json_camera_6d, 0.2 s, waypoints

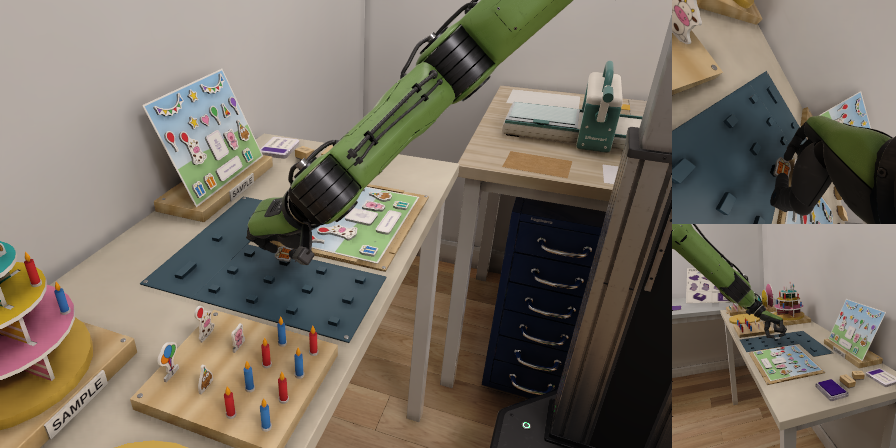R -81 47 898, 16 54 83, -90 -25 34, 11, tips 17 28 107, 18 64 108, 7 44 64, -10 42 58. Base. Camera 522, -1 -86 -51
{"arm": {"position": [-0.081, 0.047, 0.898], "rotation": [-0.396, 0.803, -0.445, -0.904, -0.254, 0.345], "gripper": 0.011, "thumb": [0.017, 0.028, 0.107], "index": [0.018, 0.064, 0.108], "middle": [0.007, 0.044, 0.064], "ring": [-0.010, 0.042, 0.058]}, "base": [0.000, 0.000, 0.000]}

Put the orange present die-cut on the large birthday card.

{"arm": {"position": [-0.081, 0.046, 0.897], "rotation": [-0.396, 0.803, -0.445, -0.904, -0.254, 0.345], "gripper": 0.000, "thumb": [0.017, 0.029, 0.106], "index": [0.019, 0.060, 0.107], "middle": [0.007, 0.044, 0.064], "ring": [-0.010, 0.041, 0.058]}, "base": [0.000, 0.000, 0.000]}
